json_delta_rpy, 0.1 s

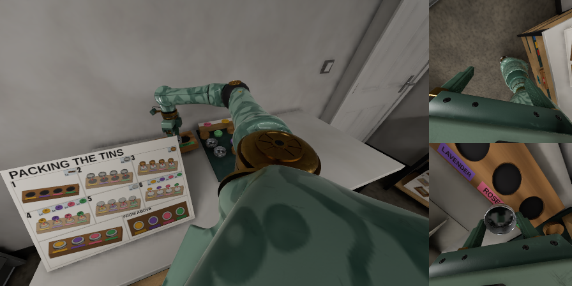R 462 -540 106, 0 1 -100, 25 -97 -1, 65. L 360 309 330, 0 0 -100, 0 -100 0, 110. Base. Head -70 39. Camera 86 -81 533, 27 -73 -63, -94 -34 0

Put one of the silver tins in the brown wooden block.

{"right": {"position": {"x": 23.3, "y": -0.1, "z": 0.2}, "grip": 0.55}, "left": {"position": {"x": 0.3, "y": 0.1, "z": -0.1}}}
